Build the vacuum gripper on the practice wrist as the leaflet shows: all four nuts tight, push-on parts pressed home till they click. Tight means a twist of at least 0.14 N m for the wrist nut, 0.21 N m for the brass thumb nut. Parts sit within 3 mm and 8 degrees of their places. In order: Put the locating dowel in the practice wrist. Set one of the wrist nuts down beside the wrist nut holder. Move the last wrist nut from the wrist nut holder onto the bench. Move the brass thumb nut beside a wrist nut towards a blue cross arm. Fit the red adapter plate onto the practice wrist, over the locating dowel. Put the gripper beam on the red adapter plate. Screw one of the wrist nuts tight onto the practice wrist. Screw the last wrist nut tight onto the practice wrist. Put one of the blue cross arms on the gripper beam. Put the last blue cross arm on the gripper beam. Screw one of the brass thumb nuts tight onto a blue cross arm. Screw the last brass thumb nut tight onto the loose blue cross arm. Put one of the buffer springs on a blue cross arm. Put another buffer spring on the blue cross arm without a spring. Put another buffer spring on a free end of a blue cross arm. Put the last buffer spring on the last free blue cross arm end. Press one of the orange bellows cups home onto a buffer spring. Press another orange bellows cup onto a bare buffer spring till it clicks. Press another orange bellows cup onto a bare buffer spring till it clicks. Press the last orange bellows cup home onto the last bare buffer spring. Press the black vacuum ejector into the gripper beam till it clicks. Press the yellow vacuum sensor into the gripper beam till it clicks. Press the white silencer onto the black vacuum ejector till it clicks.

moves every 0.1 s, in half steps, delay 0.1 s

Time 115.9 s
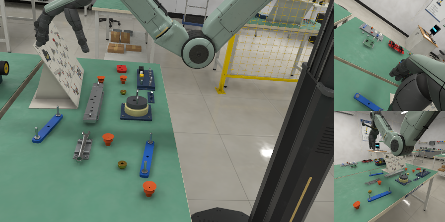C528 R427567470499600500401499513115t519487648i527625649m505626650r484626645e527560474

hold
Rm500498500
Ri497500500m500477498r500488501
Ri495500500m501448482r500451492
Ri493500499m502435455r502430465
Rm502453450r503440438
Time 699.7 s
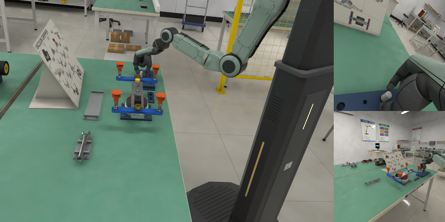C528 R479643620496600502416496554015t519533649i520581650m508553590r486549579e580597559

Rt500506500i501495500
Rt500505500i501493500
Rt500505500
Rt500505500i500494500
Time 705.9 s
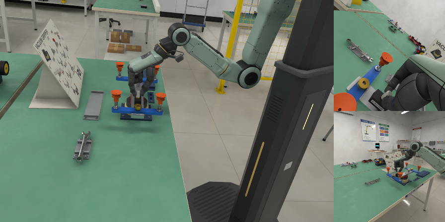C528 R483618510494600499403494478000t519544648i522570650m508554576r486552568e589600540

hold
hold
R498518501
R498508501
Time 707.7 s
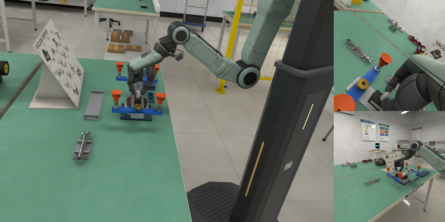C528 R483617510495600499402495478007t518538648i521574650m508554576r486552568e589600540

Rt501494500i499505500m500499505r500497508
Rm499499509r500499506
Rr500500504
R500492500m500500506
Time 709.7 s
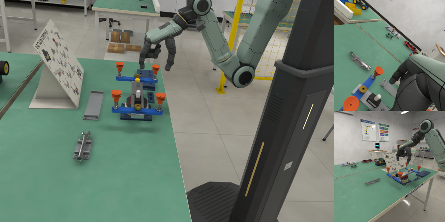C528 R498588508495600499402495479054t519506648i519607650m508552589r486549579e581598537

Rt500489500i500511500
R500500500t500489500i500511499
Rt500490499i500510498
Rt501492499i501507499
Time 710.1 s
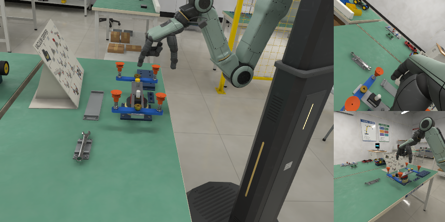C528 R498587508495600499402495479074t519493649i519619650m508552589r486549579e581598536

hold
Rt500498500
hold
hold
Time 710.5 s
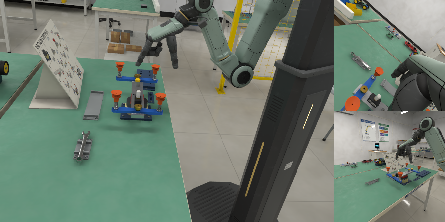C528 R498587508495600499402495479083t520487647i520625648m508552589r486549579e580598536

hold
hold
hold
hold
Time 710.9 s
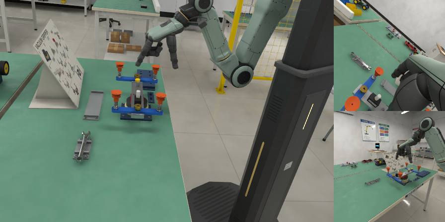C528 R498587508495600499402495479082t519487647i520625648m508552589r486549579e580598536

hold
hold
hold
hold
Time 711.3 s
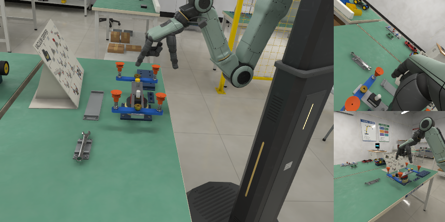C528 R498587508495600499402495479082t519487647i520625648m508552589r486549579e580598536

done
